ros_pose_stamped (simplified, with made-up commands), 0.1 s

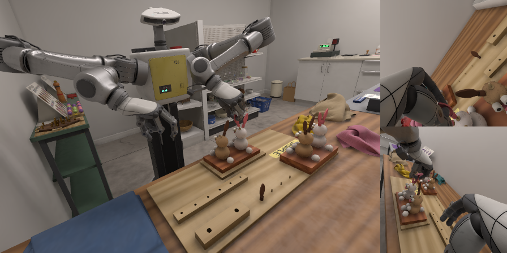R 535 -268 205, 0 26 -97, 70 69 18, 67, tips 12 9 134, 26 92 135, 7 92 135, -11 44 71. L 576 29 183, 7 38 -92, -99 -4 -9, 0, tips 18 -42 122, 19 -58 124, 7 -48 70, -11 -46 62. Base. Camera 1024 -452 441, -79 47 -39, 55 83 -9
right_pose: {position: {x: 0.5350, y: -0.2678, z: 0.2047}, orientation: {x: -0.378, y: -0.917, z: -0.121, w: 0.050}}
right_gripper: {position: 0.0668}
right_thumb: {thumb_x: 0.0118, thumb_y: 0.0093, thumb_z: 0.1340}
right_index: {index_x: 0.0261, index_y: 0.0921, index_z: 0.1353}
right_middle: {middle_x: 0.0070, middle_y: 0.0924, middle_z: 0.1354}
right_ring: {ring_x: -0.0110, ring_y: 0.0436, ring_z: 0.0709}
left_pose: {position: {x: 0.5757, y: 0.0288, z: 0.1828}, orientation: {x: -0.713, y: 0.673, z: 0.107, w: 0.166}}
left_gripper: {position: 0.0000}
left_thumb: {thumb_x: 0.0183, thumb_y: -0.0421, thumb_z: 0.1222}
left_index: {index_x: 0.0194, index_y: -0.0577, index_z: 0.1245}
left_middle: {middle_x: 0.0073, middle_y: -0.0478, middle_z: 0.0700}
left_ring: {ring_x: -0.0106, ring_y: -0.0459, ring_z: 0.0621}
base: {forward: 0.0000, left: 0.0000, turn_left: 0.000}

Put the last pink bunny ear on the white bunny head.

right_pose: {position: {x: 0.5349, y: -0.2678, z: 0.2047}, orientation: {x: -0.378, y: -0.917, z: -0.121, w: 0.050}}
right_gripper: {position: 0.0672}
right_thumb: {thumb_x: 0.0120, thumb_y: 0.0093, thumb_z: 0.1340}
right_index: {index_x: 0.0261, index_y: 0.0929, index_z: 0.1352}
right_middle: {middle_x: 0.0077, middle_y: 0.0924, middle_z: 0.1354}
right_ring: {ring_x: -0.0110, ring_y: 0.0432, ring_z: 0.0703}
left_pose: {position: {x: 0.5757, y: 0.0295, z: 0.1804}, orientation: {x: -0.716, y: 0.670, z: 0.103, w: 0.165}}
left_thumb: {thumb_x: 0.0182, thumb_y: -0.0478, thumb_z: 0.1206}
left_index: {index_x: 0.0203, index_y: -0.0526, index_z: 0.1212}
left_middle: {middle_x: 0.0072, middle_y: -0.0474, middle_z: 0.0701}
left_ring: {ring_x: -0.0105, ring_y: -0.0450, ring_z: 0.0626}
base: {forward: -0.0001, left: 0.0000, turn_left: 0.000}
